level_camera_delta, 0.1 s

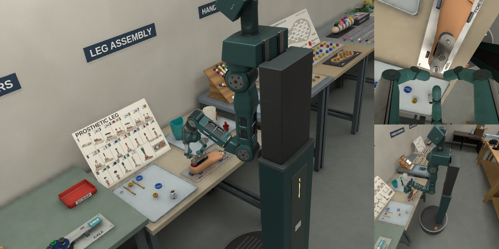R -107 1001 1426, -2 100 -2, 56 -1 -83, 30, tips 0 -23 136, 21 12 137, -20 12 137. Base. Camera 1119, -7 50 86, 99 14 0

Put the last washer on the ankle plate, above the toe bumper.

R500496500500500500501t500500500i500500500m500500500 B500500500
